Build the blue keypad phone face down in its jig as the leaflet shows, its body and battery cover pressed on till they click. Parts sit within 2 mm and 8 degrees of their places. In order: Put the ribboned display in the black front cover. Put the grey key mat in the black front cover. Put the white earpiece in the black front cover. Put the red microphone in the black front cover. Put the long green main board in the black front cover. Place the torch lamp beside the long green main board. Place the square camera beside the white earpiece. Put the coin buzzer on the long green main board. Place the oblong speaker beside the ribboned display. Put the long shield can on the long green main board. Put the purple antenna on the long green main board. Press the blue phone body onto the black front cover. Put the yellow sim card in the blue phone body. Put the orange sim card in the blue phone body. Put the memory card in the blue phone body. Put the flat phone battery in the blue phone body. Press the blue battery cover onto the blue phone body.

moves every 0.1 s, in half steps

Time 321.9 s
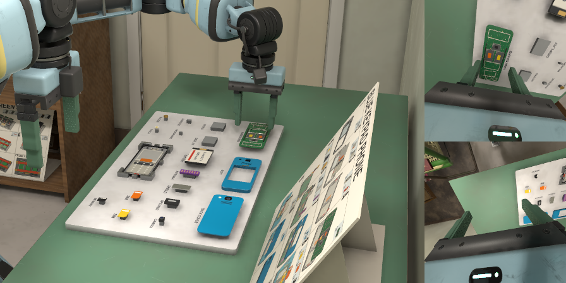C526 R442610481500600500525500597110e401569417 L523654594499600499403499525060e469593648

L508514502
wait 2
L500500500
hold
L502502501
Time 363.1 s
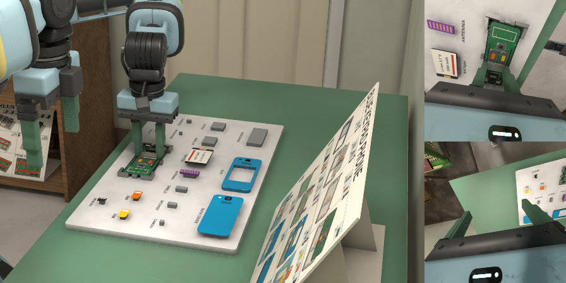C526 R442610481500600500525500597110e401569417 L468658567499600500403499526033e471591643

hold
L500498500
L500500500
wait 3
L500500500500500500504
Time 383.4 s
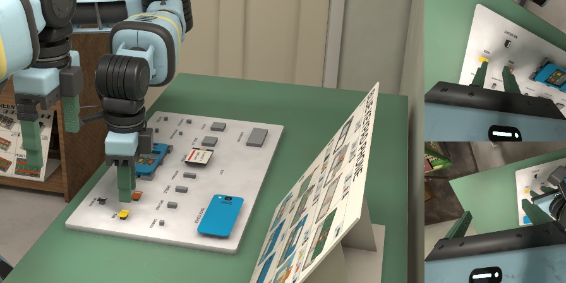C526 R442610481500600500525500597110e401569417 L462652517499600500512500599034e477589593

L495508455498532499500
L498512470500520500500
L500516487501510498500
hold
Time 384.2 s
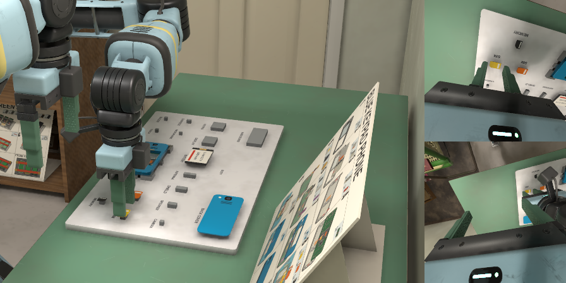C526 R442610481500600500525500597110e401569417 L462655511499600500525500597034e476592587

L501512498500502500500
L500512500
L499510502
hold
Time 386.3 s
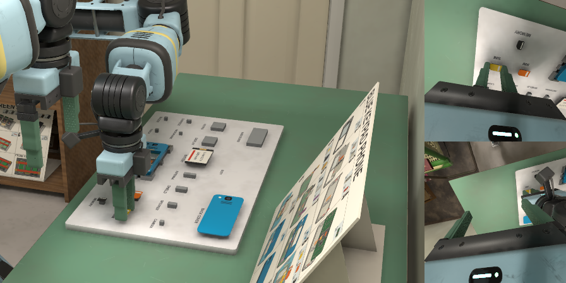C526 R442610481500600500525500597110e401569417 L462658511499600500526500597024e476593587

hold
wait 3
L500488500
L499478504
L500474527
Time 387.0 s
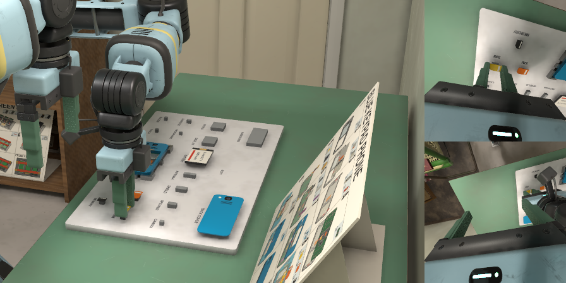C526 R442610481500600500525500597110e401569417 L462656512499600500526500597024e476592587

L503476555
L504484578e510482578
L504494593
L505498597
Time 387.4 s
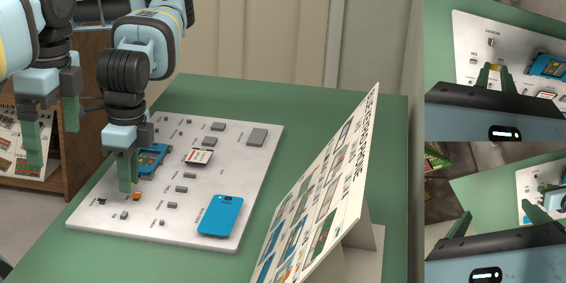C526 R442610481500600500525500597110e401569417 L462652528499600499526501597024e478589603

L505500597
L504500595
L502500592e485498594
L503502582e482498584
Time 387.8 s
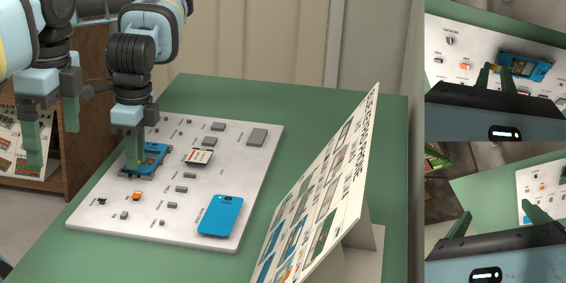C526 R442610481500600500525500597110e401569417 L463652549499600499526501597024e477589625

L504508572e480502575
L503514555
L501518538
L500518521
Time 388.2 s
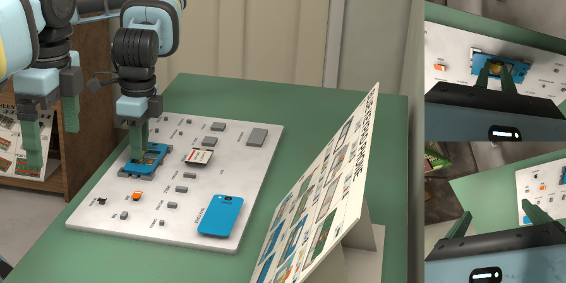C526 R442610482500600500525500597110e401569417 L464655561499600499526501597024e473591637

L500516506
L502510501
hold
hold
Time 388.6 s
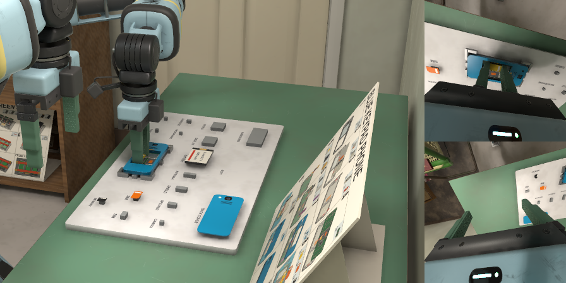C526 R442610481500600500525500597110e401569417 L464657562499600500526501597024e473592638

hold
L498502499
L498504499
L500504500
hold
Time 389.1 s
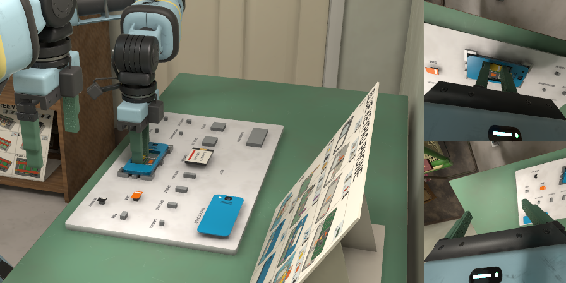C526 R442610481500600500525500597110e401569417 L464658562499600500526500597024e473592638

L500502500
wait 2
L502500501
L502498501
hold
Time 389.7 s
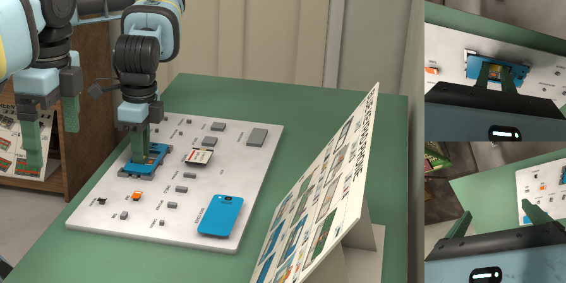C526 R442610481500600500525500597110e401569417 L464658562499600500526500597024e473592638

L501500498
L500502500
L500502500
hold
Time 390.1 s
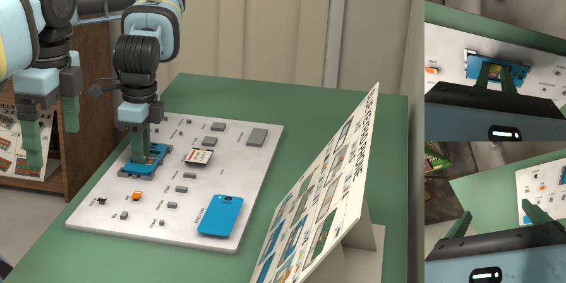C526 R442610481500600500525500597110e401569417 L464658562499600500526500597024e473592638

hold
L500500500500500500504
hold
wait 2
L500498500
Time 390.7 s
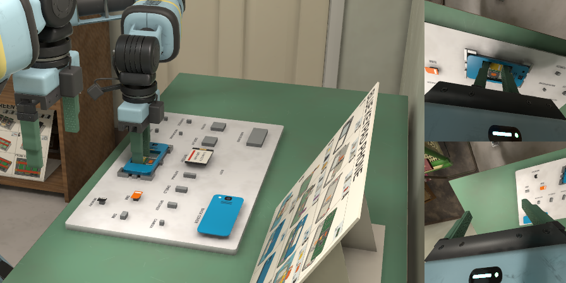C526 R442610481500600500525500597110e401569417 L464658562499600500526500597028e473592638

L500494500
L500492500500500500504
L500490500
hold
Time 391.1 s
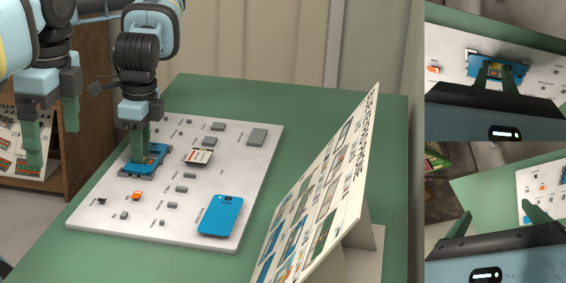C526 R442610481500600500525500597110e401569417 L464656562499600500526500597028e473592638

hold
L500500500
hold
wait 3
L500490494
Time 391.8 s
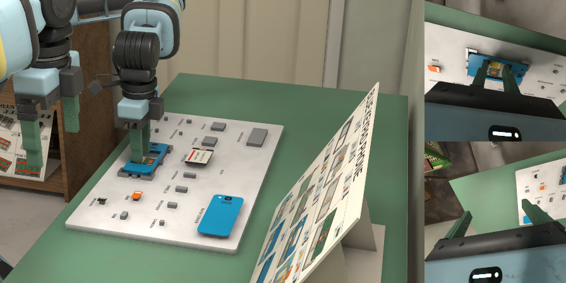C526 R442610481500600500525500597110e401569417 L464656562499600500526500597032e473592638

L501482484
L502482459
L503488432e522490433
L502494413e523492409
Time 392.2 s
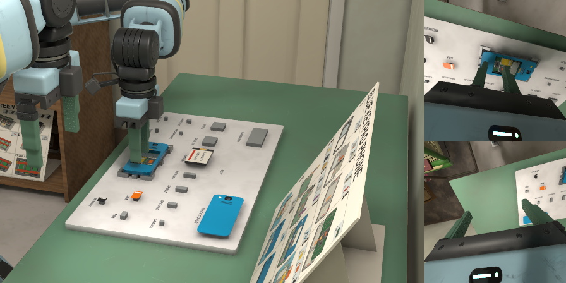C526 R442610482500600500525500597110e401569417 L465652553499600500526500597032e476589629

L503498405e519492401
L501500411
L502504423
L503506438
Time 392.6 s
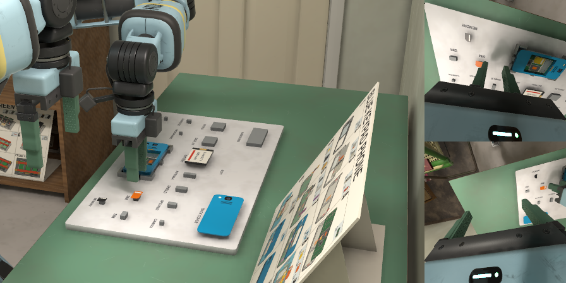C526 R442610481500600500525500597110e401569417 L465652534499600500526500597032e478589609

L501510452
L500512473
L501514490
hold
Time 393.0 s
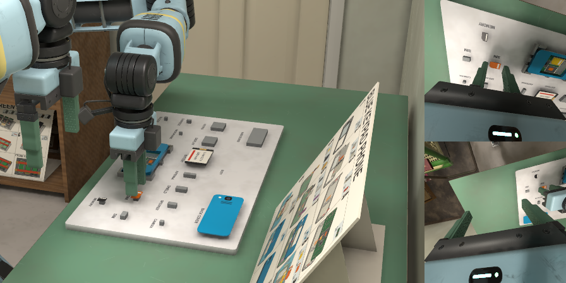C526 R442610481500600500525500597110e401569417 L465655527499600500526500597032e479591603

L500504500
hold
hold
L500504500
L500510500
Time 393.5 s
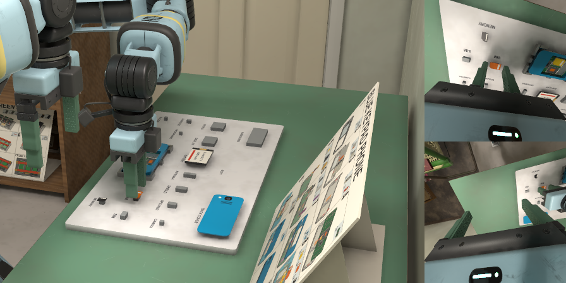C526 R442610481500600500525500597110e401569417 L465656527499600500526500597032e479591603

L500512500
L500510500
L500506500
hold
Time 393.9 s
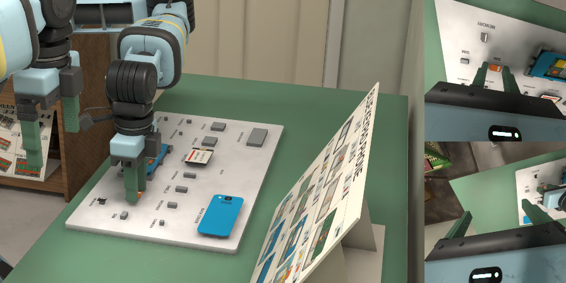C526 R442610481500600500525500597110e401569417 L465658527499600500526500597032e479593603

hold
L500500500500500500490
hold
hold
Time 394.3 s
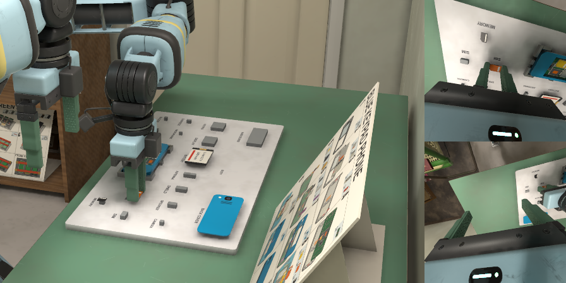C526 R442610481500600500525500597110e401569417 L465658527499600500526500597024e479593603

hold
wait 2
L499488502
L500476508
L504472535
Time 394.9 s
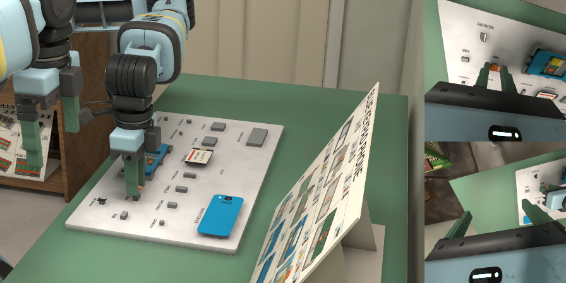C526 R442610481500600500525500597110e401569417 L465654529499600500526500597024e479591604

L508478565
L510488588e493486588
L511496597
L508500592
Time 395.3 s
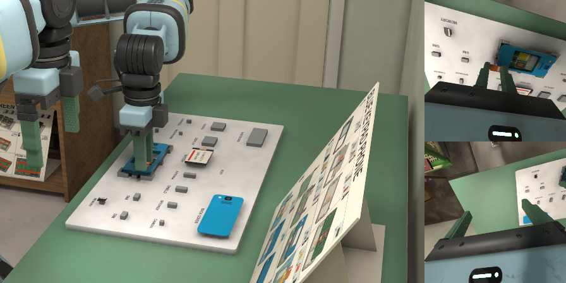C526 R442610482500600500525500597110e401569417 L468652548500600499526501597024e477589622

L507506581
L506512564
L505518545
L503520524
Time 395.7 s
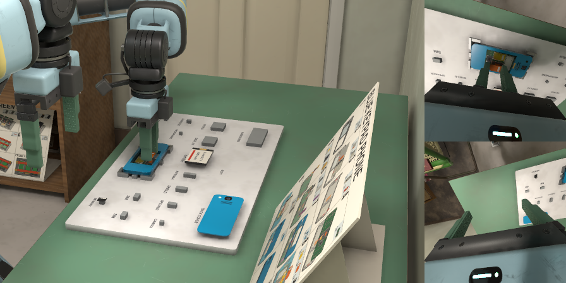C526 R442610482500600500525500597110e401569417 L469655560499600499526501597024e473591637

L502516509
L499510502
L500504500
hold
hold
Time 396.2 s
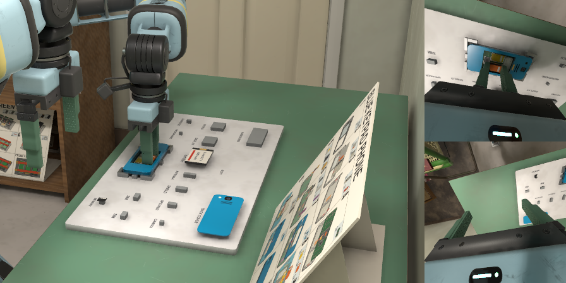C526 R442610481500600500525500597110e401569417 L469657561499600500526500597024e473592638

L500502500
L500504500
L500504500
L500504500
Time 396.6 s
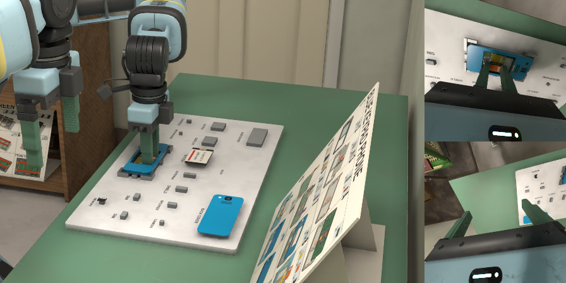C526 R442610481500600500525500597110e401569417 L469657561499600500526500597024e473593637

hold
hold
L500500500500500500504
hold
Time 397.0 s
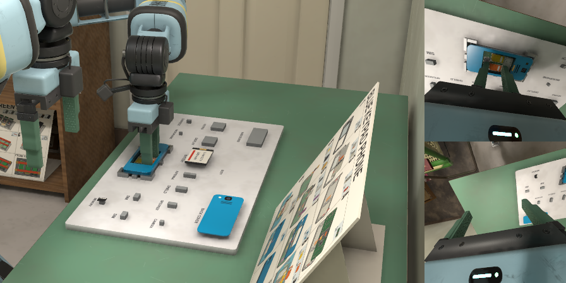C526 R442610481500600500525500597110e401569417 L469658561499600500526500597028e473593637

hold
L500496500
L500492500500500500504
L500490500
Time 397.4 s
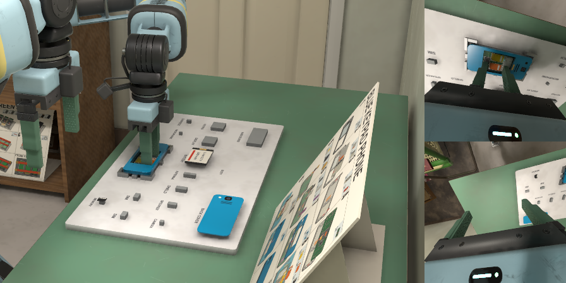C526 R442610481500600500525500597110e401569417 L469656561499600500526500597032e473592637

L500492500
hold
hold
hold
L497490495500492500500
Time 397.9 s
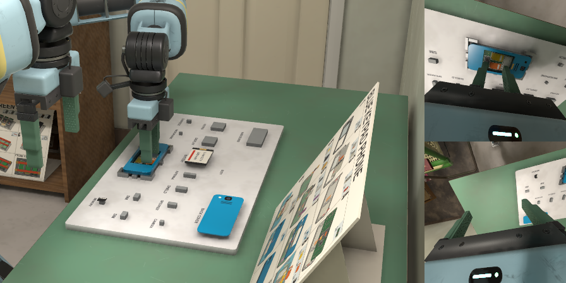C526 R442610481500600500525500597110e401569417 L469656561499600500526500597032e473592638

L494482486500484500492e504482487
L486482469500470500500
L477488456500454500500
L475494449500444500500
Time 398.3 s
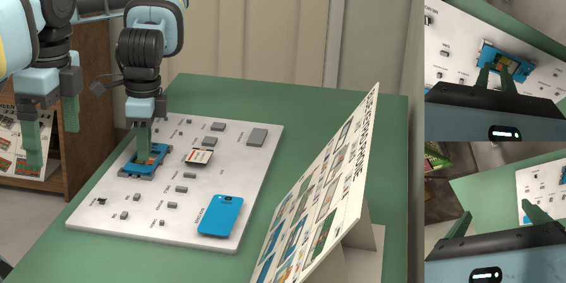C526 R442610481500600500525500597110e401569417 L466652555499600500503500600024e475589631

L475496449500438500500
L477500451500436500500e511490447
L476500453498436499500
L478500454498436499500
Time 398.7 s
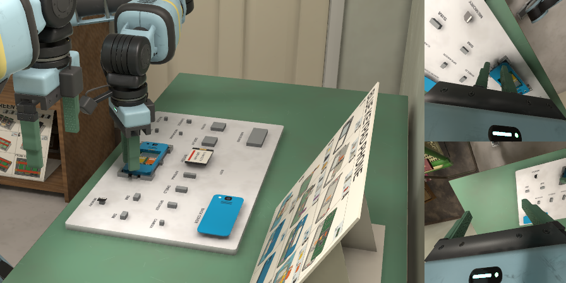C526 R442610481500600500525500597110e401569417 L461652544500600500457500590024e478588619

L478500454500436500500
L476500453499436502500
L477500451500438500500e501490446
L478502454500442500500
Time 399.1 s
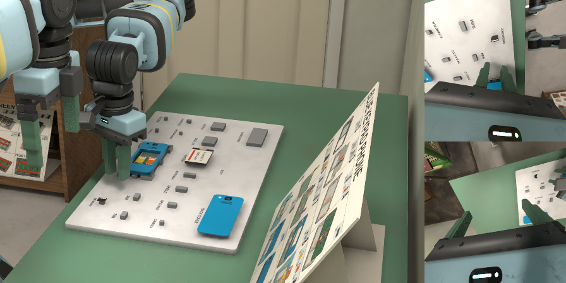C526 R442610481500600500525500597110e401569417 L456652534499600500420499560024e478587607

L478504454500448500500
L481506459498456499500
L483508466498466499500
L490512478500480500500
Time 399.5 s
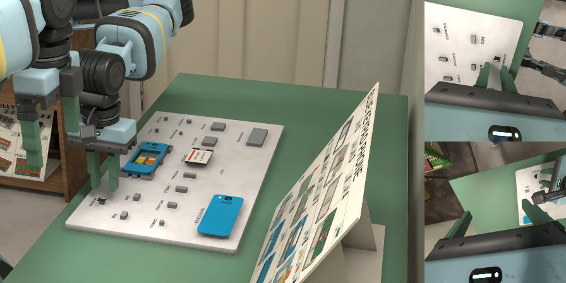C526 R442610481500600500525500597110e401569417 L451653525499600500405499530024e478587597

L495514490500490500500
L499510498
hold
hold
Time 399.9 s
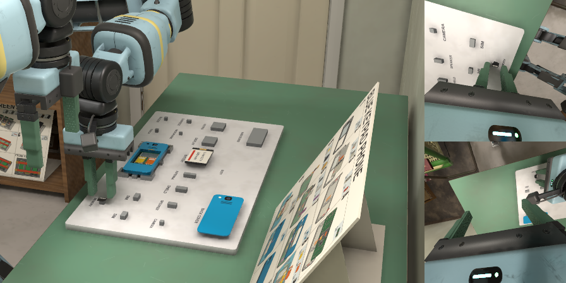C526 R442610481500600500525500597110e401569417 L450655524499600500403499525024e477588595

hold
L500504500
L502510501
L502512501
L500510500
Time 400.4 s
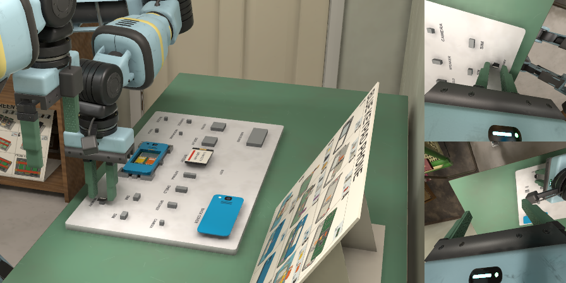C526 R442610481500600500525500597110e401569417 L451657524499600500403499526024e478589595

L500506500
hold
hold
L500500500500500500488
hold
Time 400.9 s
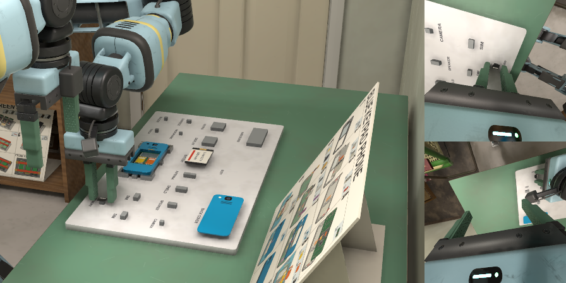C526 R442610481500600500525500597110e401569417 L451658524499600500403499526024e478590595

hold
hold
hold
hold
L499486502
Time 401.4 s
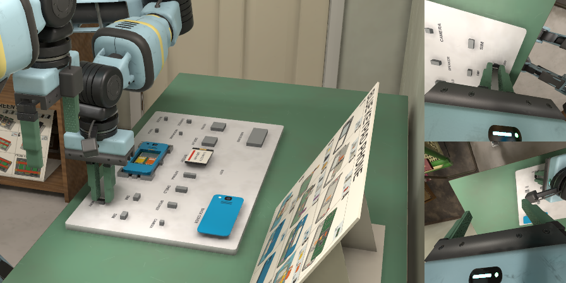C526 R442610481500600500525500597110e401569417 L451657524499600500403499526014e478590595

L504474509
L517474536
L528480567e503482574
L537488588e500486598
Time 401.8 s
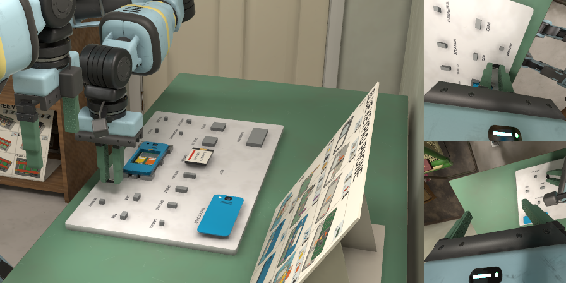C526 R442610481500600500525500597110e401569417 L455652534500600500403500526014e478586604

L543494596e495496609
L540500591e489504603
L535506581e484506589
L529514565
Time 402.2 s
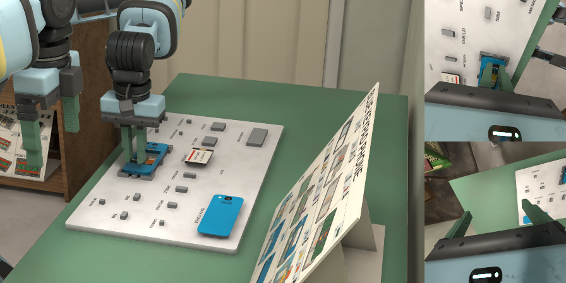C526 R442610482500600500525500597110e401569417 L464653553500600499403500526014e476586627

L521518548
L511520526
L504518507
L500512500
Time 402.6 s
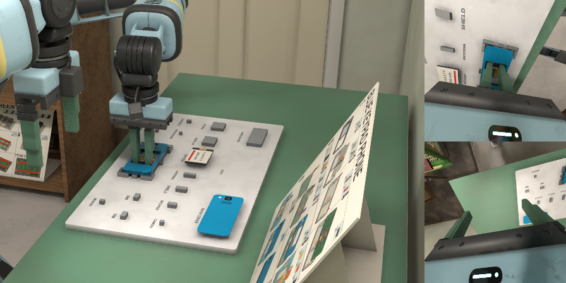C526 R442610481500600500525500597110e401569417 L466657558499600500403499526014e474589633

hold
hold
hold
L501502498
L501504498
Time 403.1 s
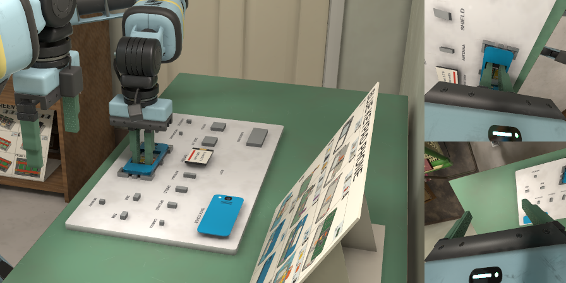C526 R442610481500600500525500597110e401569417 L466657557499600500403500526014e474590633

L500504500
hold
hold
L500500500500500500504
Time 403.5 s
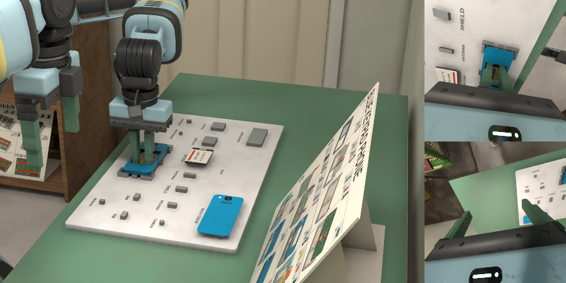C526 R442610481500600500525500597110e401569417 L466658557499600500403500526016e475590633

hold
hold
L500496500
L500492500500500500504
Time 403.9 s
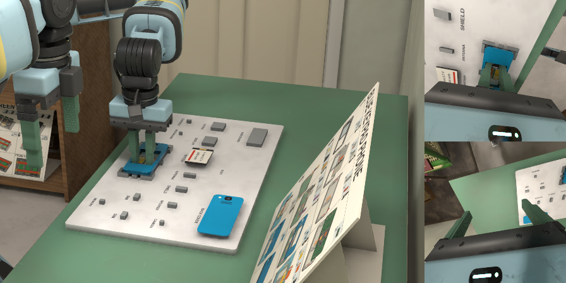C526 R442610481500600500525500597110e401569417 L466657557499600500403500526022e475590633

L500492500
L500492500
hold
hold
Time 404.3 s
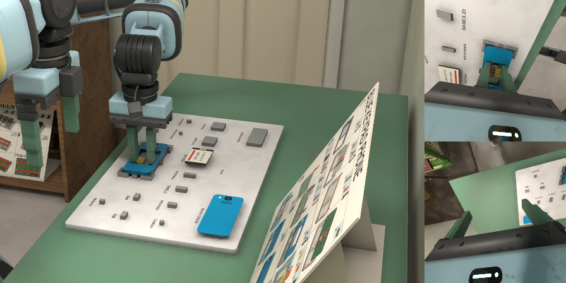C526 R442610481500600500525500597110e401569417 L466656557500600500403500526022e474589633

hold
L504490501
L512482503500500500531
L531482509
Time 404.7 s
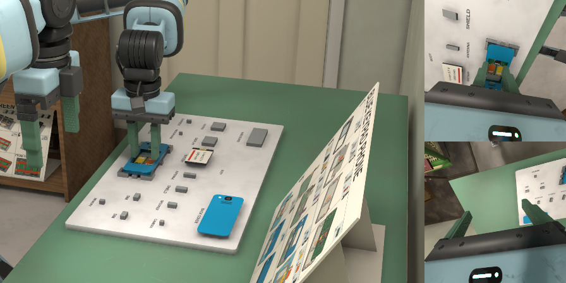C526 R442610481500600500525500597110e401569417 L468653558500600500403500526038e474588634

L552488513
L570492518e495494517
L577498521
L572500519
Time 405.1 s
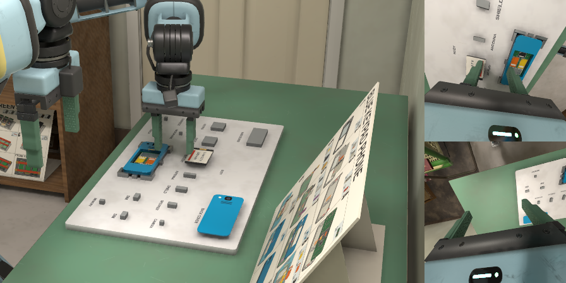C526 R442610481500600500525500597110e401569417 L483652562499600500403499526053e473587637

L561504518
L550506515
L539510509
L522512504
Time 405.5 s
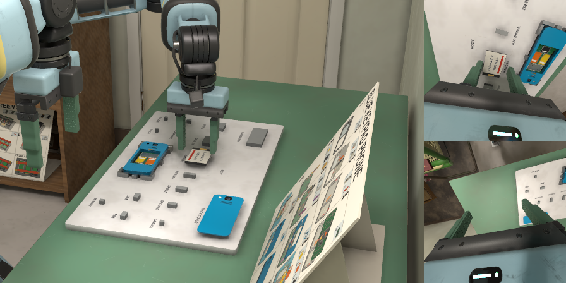C526 R442610481500600500525500597110e401569417 L493654564499600499403499526053e473589638

L508512502
hold
L500502500
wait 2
L500504500
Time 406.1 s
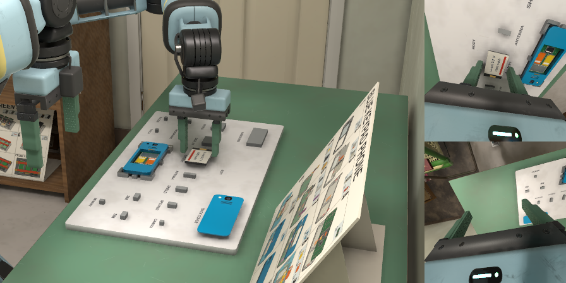C526 R442610481500600500525500597110e401569417 L493655564500600500403500526053e473590638

L500508500
L500508500
L500506500
L500504500
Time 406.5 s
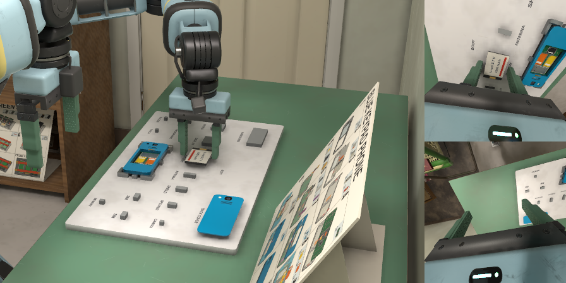C526 R442610481500600500525500597110e401569417 L493657564500600500403500526053e473591638

hold
hold
L500500500500500500488
hold
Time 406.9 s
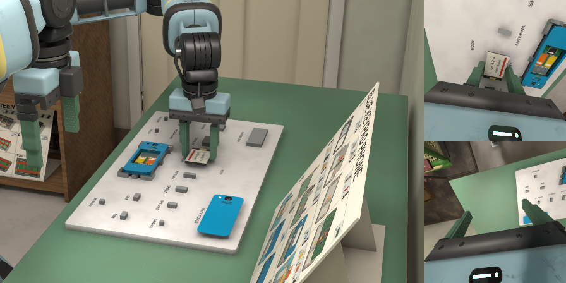C526 R442610481500600500525500597110e401569417 L493657564500600500403500526043e473591638

hold
hold
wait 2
L500490500
L494480500
